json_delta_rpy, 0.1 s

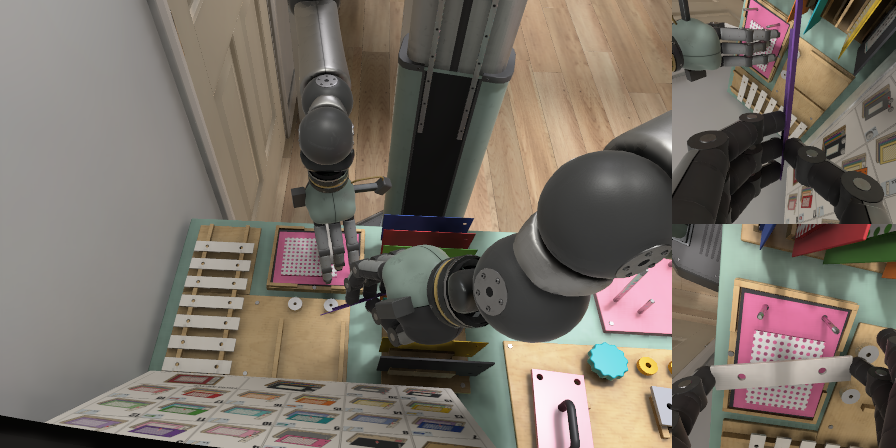R 340 -144 77, 1 1 -100, 89 46 2, 104, tips 0 -63 145, 23 78 145, 0 58 147, -23 78 145. L 540 -32 278, -26 -50 -83, 73 47 -50, 0, tips 0 7 144, 23 -7 146, 0 -7 146, -23 -7 146. Base. Camera 793 0 783, -55 -17 -82, -26 96 -2

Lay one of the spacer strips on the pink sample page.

{"right": {"position": {"x": -0.1, "y": 12.3, "z": -0.5}, "rotation": {"roll": -0.3, "pitch": 0.0, "yaw": -4.5}, "grip": 0.71}, "left": {"position": {"x": 1.9, "y": -1.6, "z": 1.8}, "rotation": {"roll": -0.7, "pitch": 0.1, "yaw": 1.1}}}
